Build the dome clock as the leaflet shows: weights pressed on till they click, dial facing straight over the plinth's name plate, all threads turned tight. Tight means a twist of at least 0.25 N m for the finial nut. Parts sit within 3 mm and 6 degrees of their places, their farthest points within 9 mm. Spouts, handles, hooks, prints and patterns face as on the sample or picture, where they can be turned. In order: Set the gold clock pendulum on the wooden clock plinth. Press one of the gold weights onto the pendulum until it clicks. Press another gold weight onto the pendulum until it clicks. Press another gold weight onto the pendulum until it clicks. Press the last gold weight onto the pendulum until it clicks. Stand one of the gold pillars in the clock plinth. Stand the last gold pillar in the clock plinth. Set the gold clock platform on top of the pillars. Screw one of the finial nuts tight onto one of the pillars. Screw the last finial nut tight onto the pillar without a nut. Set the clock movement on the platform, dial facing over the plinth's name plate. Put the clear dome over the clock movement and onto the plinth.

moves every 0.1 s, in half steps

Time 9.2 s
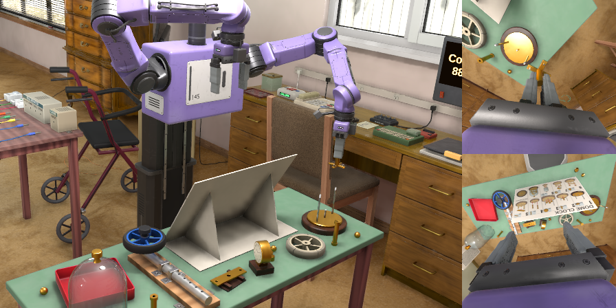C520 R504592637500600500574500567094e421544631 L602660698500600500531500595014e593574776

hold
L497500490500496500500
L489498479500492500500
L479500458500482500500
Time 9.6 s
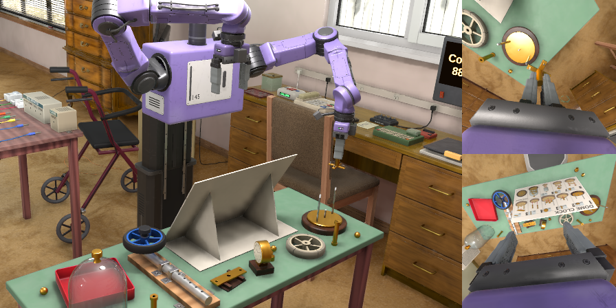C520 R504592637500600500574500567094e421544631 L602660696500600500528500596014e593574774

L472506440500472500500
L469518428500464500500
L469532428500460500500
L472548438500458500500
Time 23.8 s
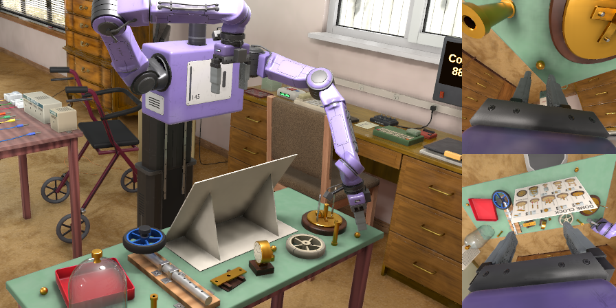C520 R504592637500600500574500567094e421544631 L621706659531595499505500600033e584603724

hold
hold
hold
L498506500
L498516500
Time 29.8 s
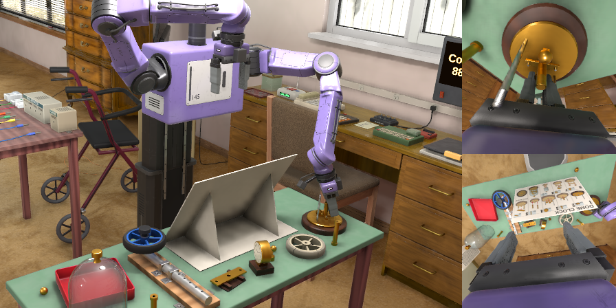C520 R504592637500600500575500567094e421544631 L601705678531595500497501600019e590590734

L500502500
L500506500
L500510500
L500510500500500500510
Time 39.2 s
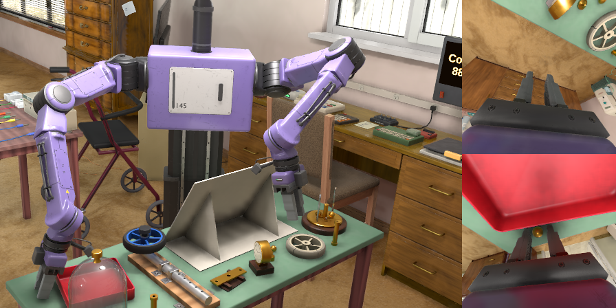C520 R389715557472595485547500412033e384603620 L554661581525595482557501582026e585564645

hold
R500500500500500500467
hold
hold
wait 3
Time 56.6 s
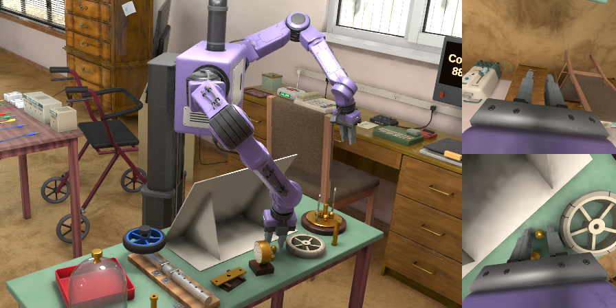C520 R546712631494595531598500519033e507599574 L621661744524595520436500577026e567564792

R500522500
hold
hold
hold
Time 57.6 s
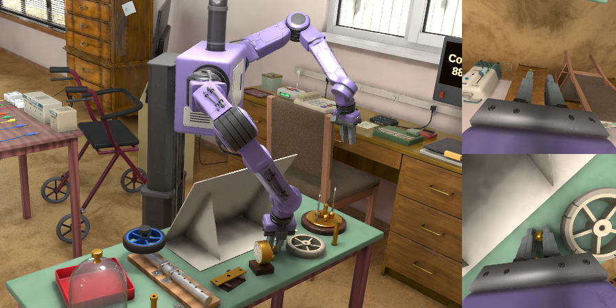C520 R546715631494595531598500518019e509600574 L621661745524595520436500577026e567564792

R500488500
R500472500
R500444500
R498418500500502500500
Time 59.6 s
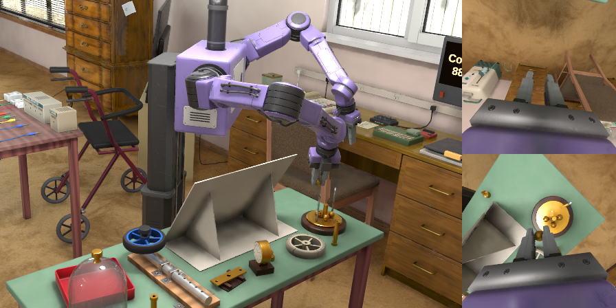C520 R584676675497595531600501507019e540587595 L621661745524595520436500577026e567564792

R567566579500506498500
R552590562500506498500
R534604536
R517602517500504498500
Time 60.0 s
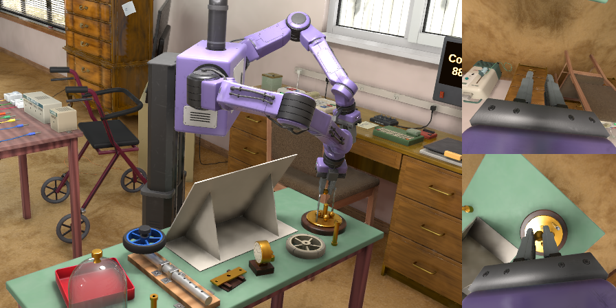C520 R592690685498595531600501504019e550596608 L621661745524595519436501577026e567564792

R508584505
R502560500500502498500
R500534498
hold
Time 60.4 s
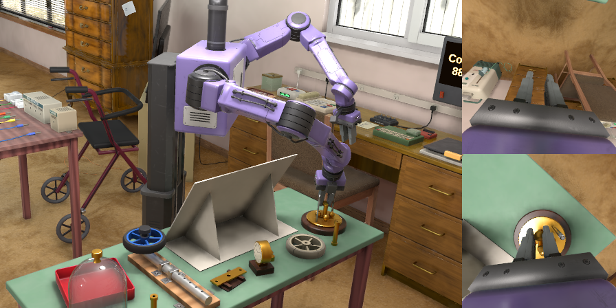C520 R593700686499595531600500503019e551603612 L621661744524595520436500577026e567564792

hold
hold
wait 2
R500508500
R500518500502500500500
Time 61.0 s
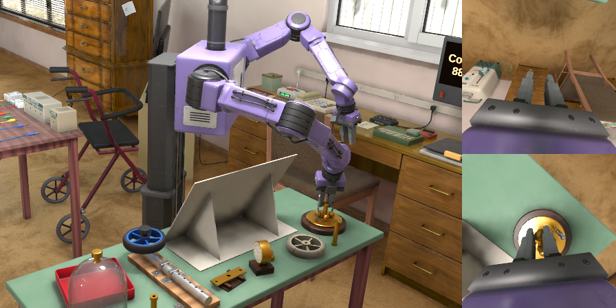C520 R593700685499595531600500503019e551603612 L621661745524595520436500577026e567564792

R500524500
R500524500
R498522500
R498522500
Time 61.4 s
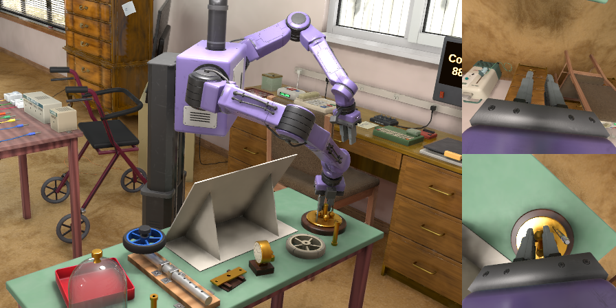C520 R593704685499595532600500503019e551606612 L621661745524595520436500577026e567564792

R500524500
R500526500
R500524500
R500530500
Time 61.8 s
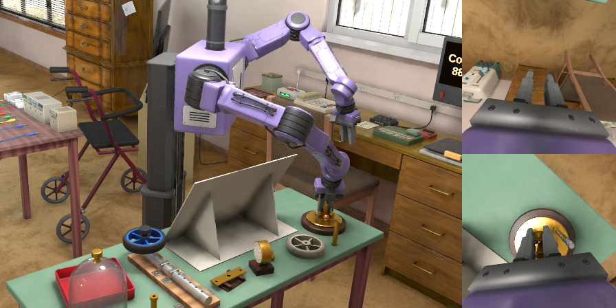C520 R593706686499595532600500503019e551608613 L620661745524595519436501577026e567564792

R500532500 L504502500
R500528500
R500518500
R500508500
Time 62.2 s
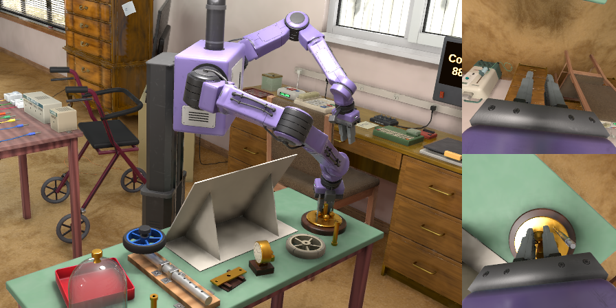C520 R593706686499595532600500503019e551608613 L620661745524595519436501577026e567564792

R500496500 L506502500
R500488500
R500486500
L498498498
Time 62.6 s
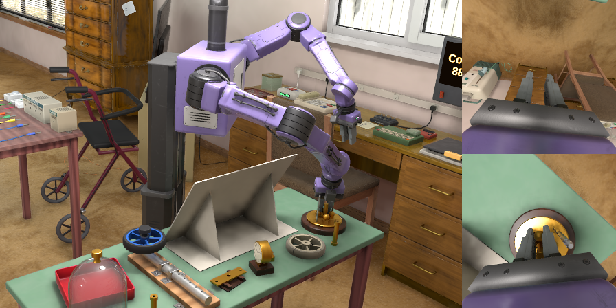C520 R593706686499595532600500503019e551607613 L621661745524595520436500577026e567564792

hold
hold
hold
R500504498
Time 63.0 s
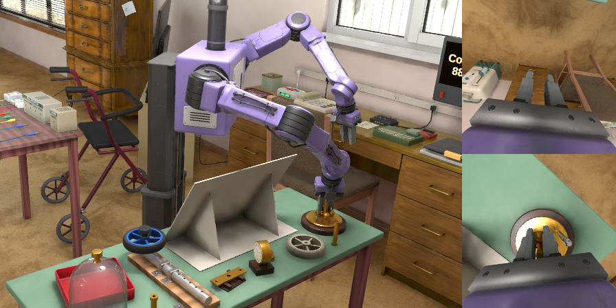C520 R593705686499595532600500503019e551607613 L621661744524595520436500577026e567564792

R498510500500500500510
R498510500500500500507
R500504500
R500492500
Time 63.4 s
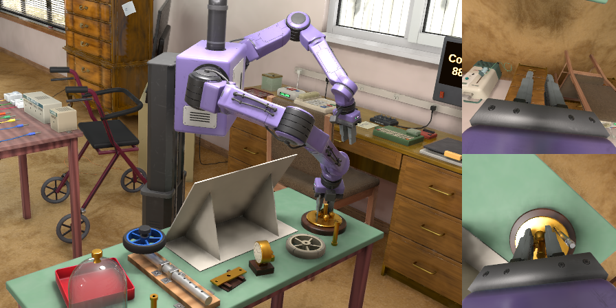C520 R593706685499595532600500503026e551608613 L620661744524595519436501577026e567564792

R500476500500500500508
R500448500
R500422500498502500500
R500398498494502500500
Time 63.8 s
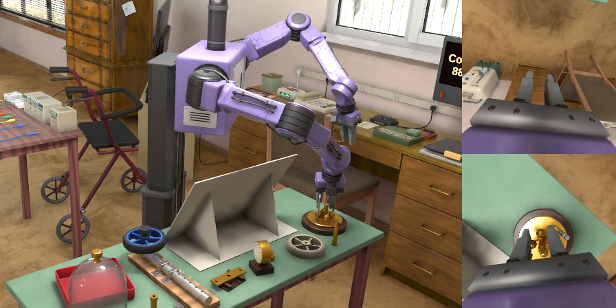C520 R593699685499595532600500503034e550603611 L621661744524595520436500577026e567564792

R500386494488504499500
R503380480484504499500
R503386462480506501500
R505414432478508501500
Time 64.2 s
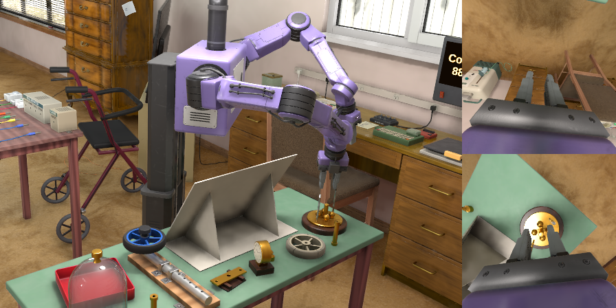C520 R593680683501597524600499500034e549589608 L621661745524595519436500577026e567564792

R507448402478508503500
R508490382478508503500
R510520376480506501500
R510542376482506501500
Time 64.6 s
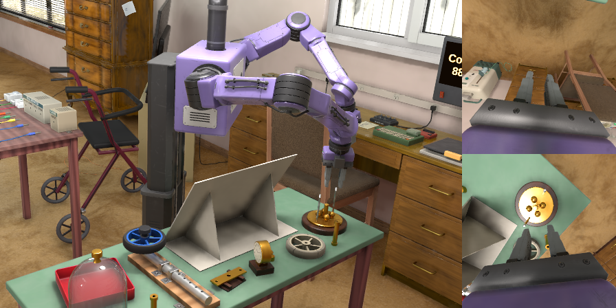C520 R595675665501599512600500496034e545582602 L621661744524595519436501577026e567564792

R510550380484504501500
R507556398486504501500
R505560418486504501500
R503556450
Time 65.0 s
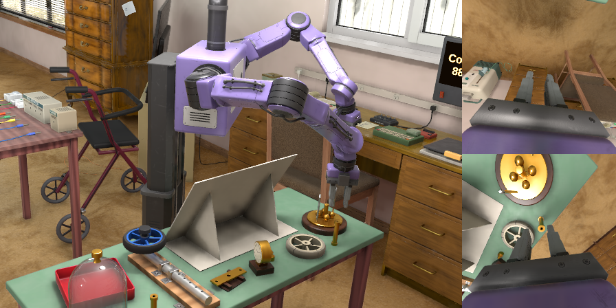C520 R596684647501600503600500493034e542585598 L621661744524595519436501577026e567564792

R502544474492502499500
R500526494
L500500502
hold
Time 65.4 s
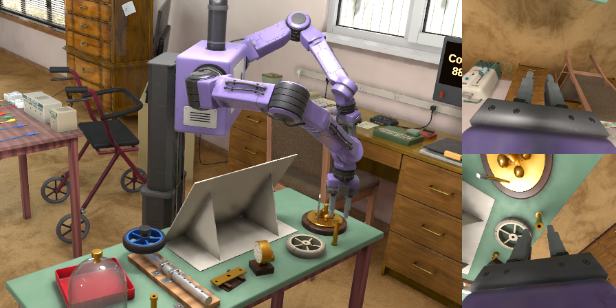C520 R596690644501600500600499493034e543587599 L621661744524595519436500577026e567564792

R500500500
hold
hold
R502508502
R502518502502500502500
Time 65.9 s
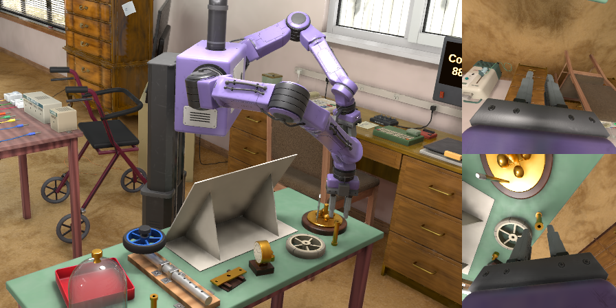C520 R597690644501600500600499492034e543588599 L621661745524595520436500577026e567564792

R502536504
R502546502
R500546502
R500536502
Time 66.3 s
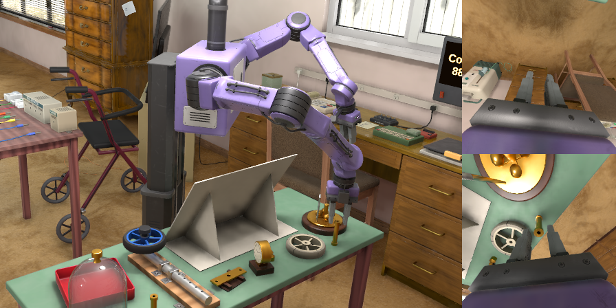C520 R597697645500600501600501492034e545592601 L621661745524595520436500577026e567564792

R500522502
R500510500
hold
hold
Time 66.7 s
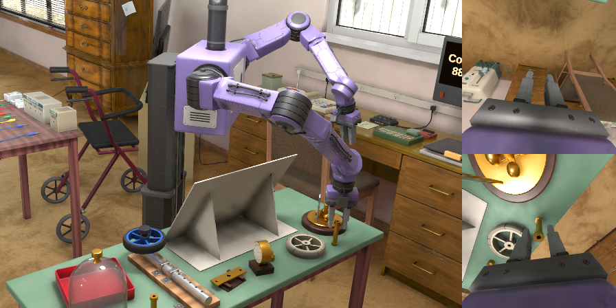C520 R597699645500600501600500493034e546594602 L621661745524595519436501577026e567564792

R500500500500500500466
hold
hold
hold
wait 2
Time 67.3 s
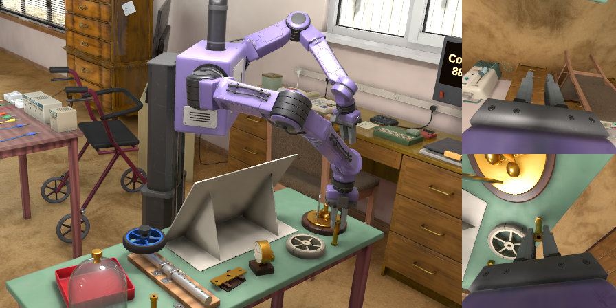C520 R597699645500600501600500492018e546594602 L621661745524595520436500577026e567564792

R500488500
R500472500
R500442502
R496418506
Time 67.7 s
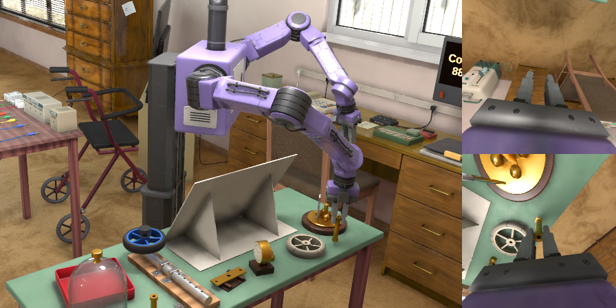C520 R597694645500600501600500493018e545591601 L621661745524595520436500577026e567564792

R491396517
R484386531
R477386549
R470392566
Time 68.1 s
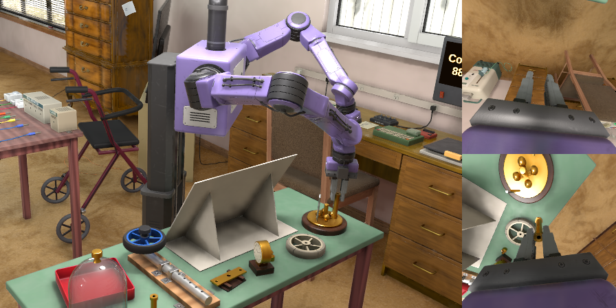C520 R594675650500600501600500492018e542581599 L621661745524595520436500577026e567564792

R463404580
R458418587
R458440587
R461462578
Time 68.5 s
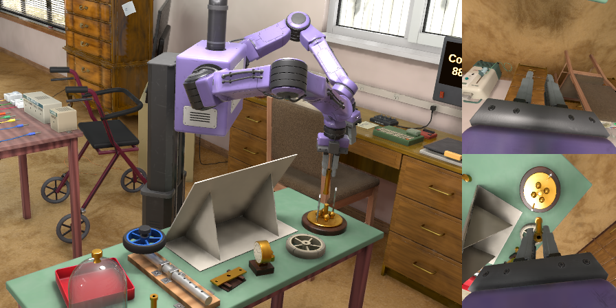C520 R588662665500600500600500493018e542572602 L621661745524595520436500577026e567564792

R474492552
R486512527
R495518508
hold
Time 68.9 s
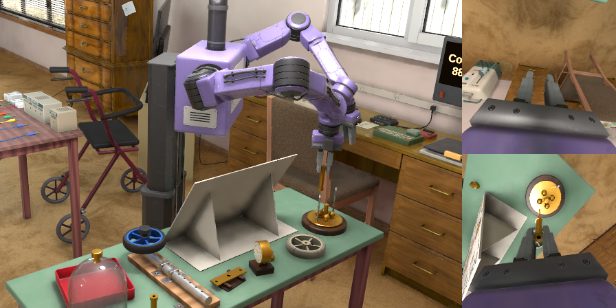C520 R585663670500600501600500493018e544572606 L621661745524595520436500577026e567564792

R500504500
hold
hold
hold
R502504502
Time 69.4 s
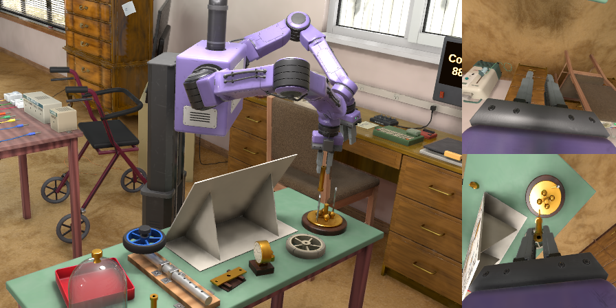C520 R585663670500600501600500493018e544573606 L621661745524595519436501577026e567564792

R502508502500498498500
R502514502
R500516502
R500518500
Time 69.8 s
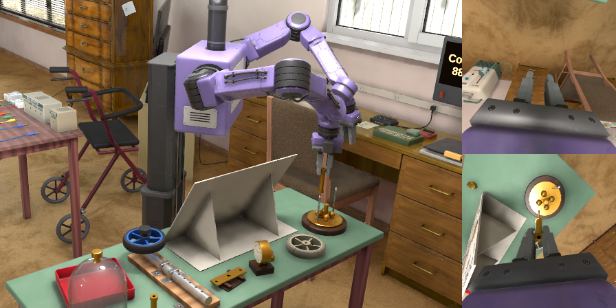C520 R585666670500600501600500493018e545574606 L621661745524595519436500577026e567564792

R500520500
R500530500
R500544500
R500560500
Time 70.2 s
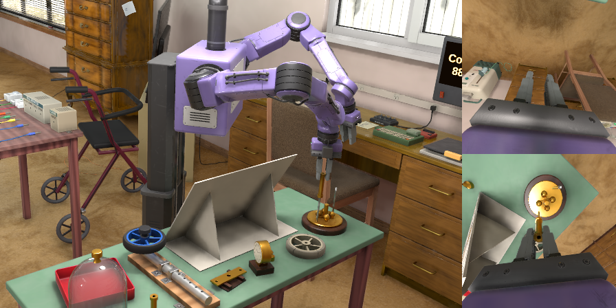C520 R585670670500600501600500493018e546576607 L621661745524595520436500577026e567564792

R500572500
R500580500
R500580500
R498568500
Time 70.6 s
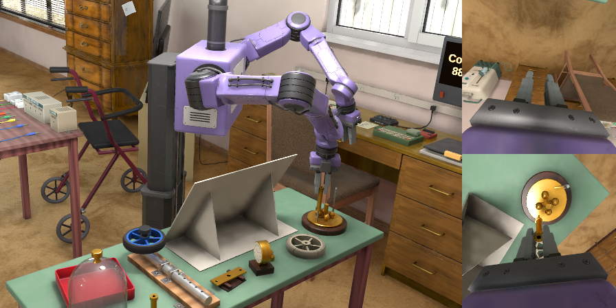C520 R585683670500600501600500493018e549583609 L621661745524595520436500577026e567564792

R500556500
R500540502
R500530502
R500516500500500500500
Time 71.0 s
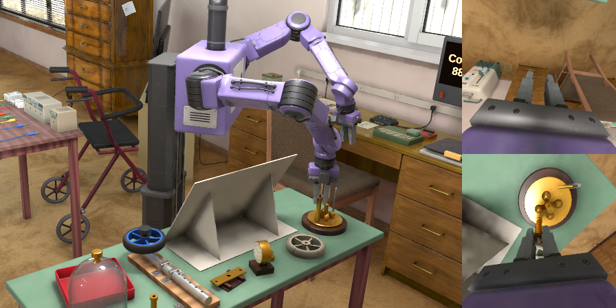C520 R585692670500600501600500493018e551588611 L621661745524595520436500577026e567564792

R500508502
L500500502
hold
hold
R500502502500500500511
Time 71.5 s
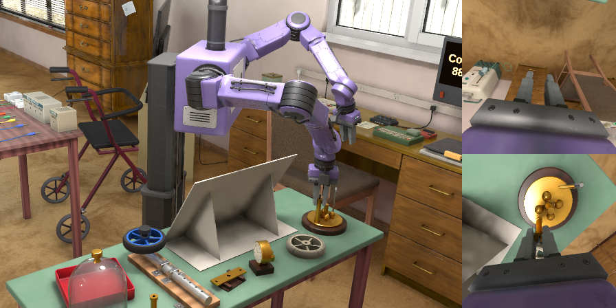C520 R585692670500600501600500493018e551589611 L621661745524595520436500577026e567564792

hold
hold
hold
R498492498 L500500498
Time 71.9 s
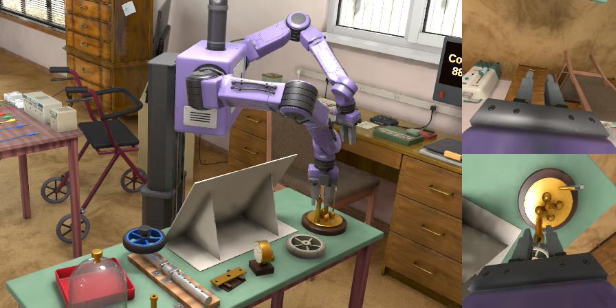C520 R585693671500600501600500493029e551589611 L621661745524595519436500577026e567564792

R498480498
R500454498500502500504
R500422498
R489404481500504500500
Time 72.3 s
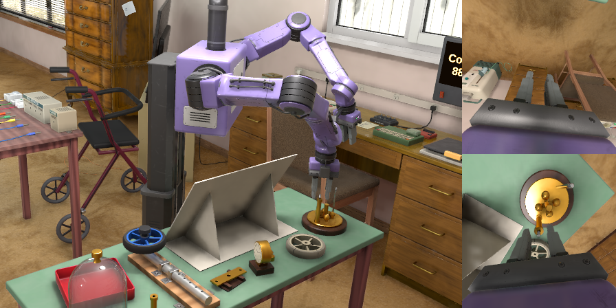C520 R585684670501600501600499492033e550585609 L621661745524595519436500577026e567564792

R473404454500508500500
R453430421498512500500
R441464398500512502500 L498498498
R432490383500512502500
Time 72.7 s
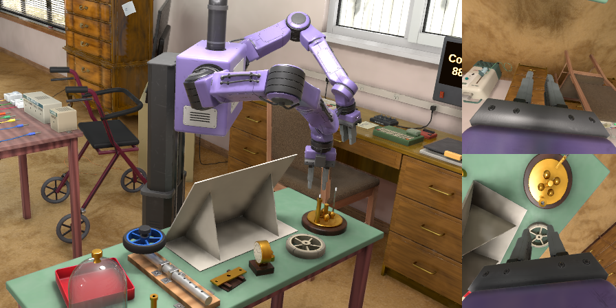C520 R578673657501600501599499486033e540576598 L621661745524595519436501577026e567564792

R428506379500512502500
R428510377498512502500
R428510379498510502500 L500500502
R428510379498510502500
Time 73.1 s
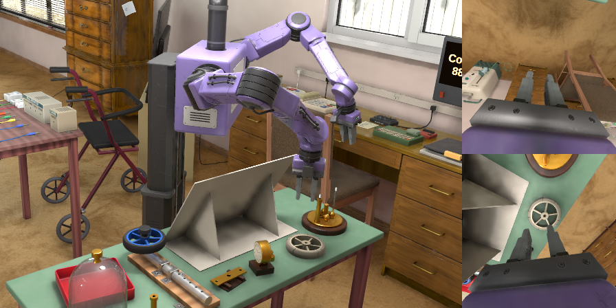C520 R566674636501600500598499480033e522576583 L621661745524595519436500577026e567564792

R426510377500510502500
R428510381500510500500
R433510389498510500500
R438508402498508502500
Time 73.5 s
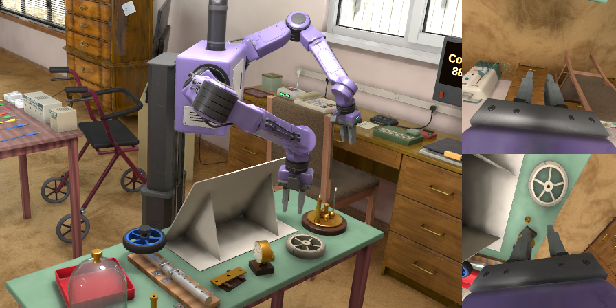C520 R555675616502600501597499474033e496583572 L621661744524595519436500577026e567564792

R449508420498506502500
R456508437500506502500e365666517
R460510443500506502500
R454510437498506502500
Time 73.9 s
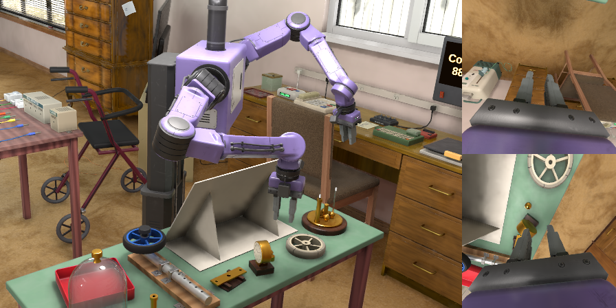C520 R548676605502600501596499471033e472608573 L621661745524595519436500577026e567564792

R443508420498508502500
R426508403498510502500
R411510392498512502500
R399512389498512502500 L498498498
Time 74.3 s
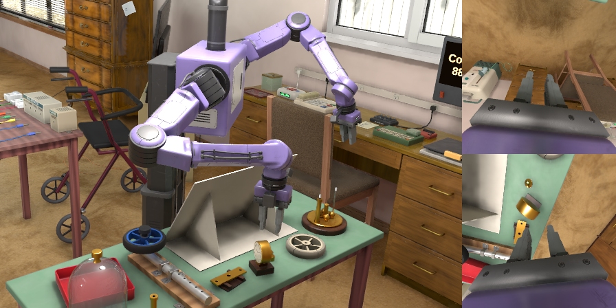C520 R536677590502600502594499466033e454617582 L621661745524595519436500577026e567564792

R393510395498512504500e401512570
R391510398498512504500e413504568 L500500500
R388510404498512504500
R386510408498510502500
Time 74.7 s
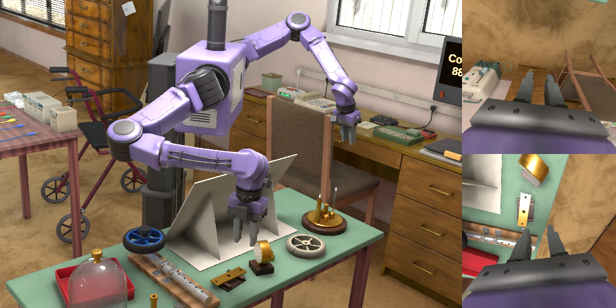C520 R519679573501600501592499460033e439618593 L621661744524595519436500577026e567564792

R384510410498510502500
R384510408498510502500e449464543
R384510410498512502500e460450529
R386510410498512502500e467442520
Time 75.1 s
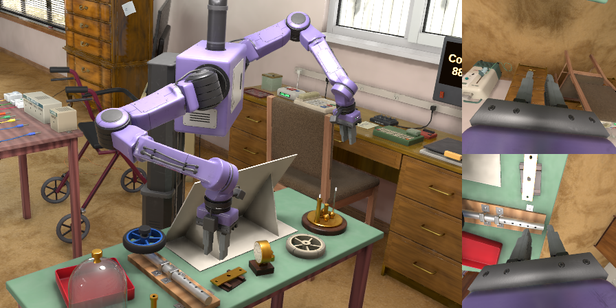C520 R499681558501600501589499454033e429614601 L621661745524595519436501577026e567564792

R388508410498512502500e475448514
R388508410498510502500e483464511
R388506412500510500500
R389508414500510500500
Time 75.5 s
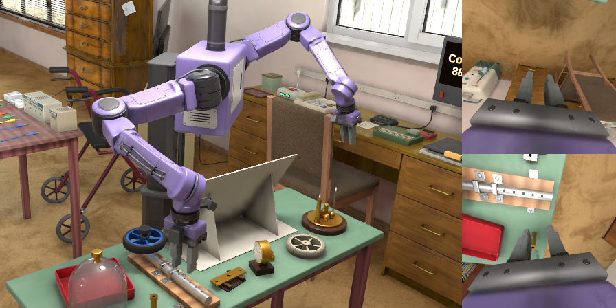C520 R481682543501600501586499449033e426607604 L621661745524595519436501577026e567564792

R397518419498512500500
R411528430498510502500
R441538452498508502500
R470538476
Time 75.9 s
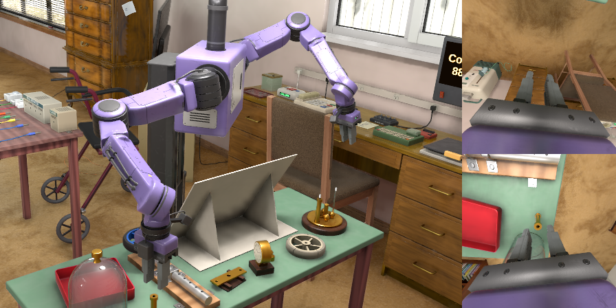C520 R467687532501600500583499444033e427608603 L621661744524595519436501577026e567564792

R491528491e507506492
R498516500500502500500e502502498
Re502494494
hold
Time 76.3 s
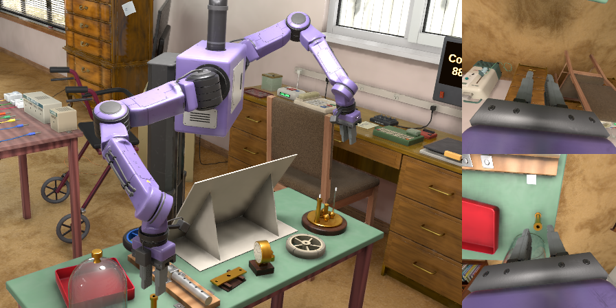C520 R466690532501600500582499443033e428609602 L621661745524595519436501577026e567564792

hold
hold
R502508502
R502518504500498502500
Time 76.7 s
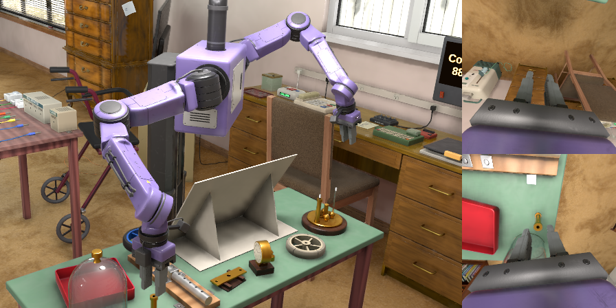C520 R466690532501600500582499443033e428608602 L621661744524595520436500577026e567564792

R502534504
R500546504e509502489
R500546504
R500536502
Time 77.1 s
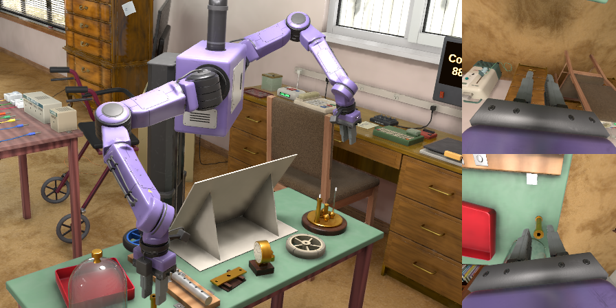C520 R466698532500600500583500444033e429609600 L621661744524595520436500577026e567564792

R500520500
hold
R500502500
hold
R500500500500500500466
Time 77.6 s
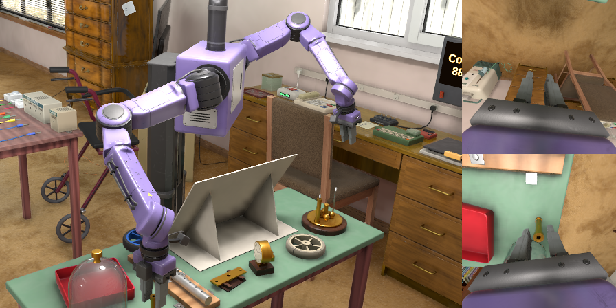C520 R466699532500600500583500444033e430610600 L621661745524595519436501577026e567564792

hold
hold
hold
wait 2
R500486500
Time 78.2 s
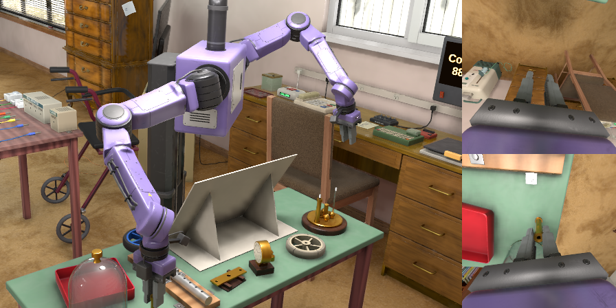C520 R466699532500600500583500444018e430610600 L621661744524595520436500577026e567564792

R502470502
R509440511
R525420522
R551420544
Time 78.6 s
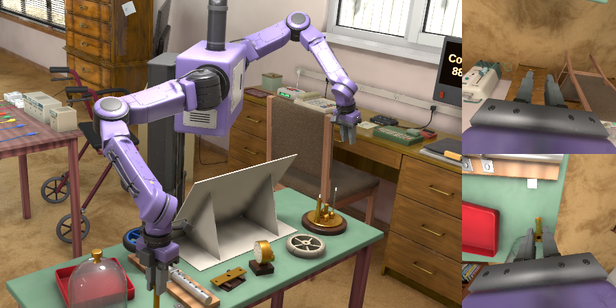C520 R469690534500600500583500444018e428606601 L621661744524595520436500577026e567564792

R578436563
R597454579
R603468583
R606474587
